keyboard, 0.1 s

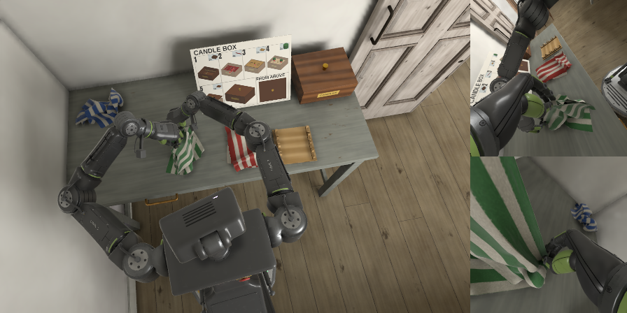R -267 1191 597, 0 100 -1, -100 0 -8, 0, tips 19 46 122, 24 58 125, 5 55 124, -10 43 56, -22 42 51. L -248 1030 452, 1 100 -1, -96 0 -28, 0, tips 10 -42 123, 23 -51 124, 5 -57 125, -10 -43 56, -22 -42 51. Base. Camera 2052, -2 93 36, 100 2 0

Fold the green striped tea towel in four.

R> f2 L> a1 r1 middle 0 1 -1
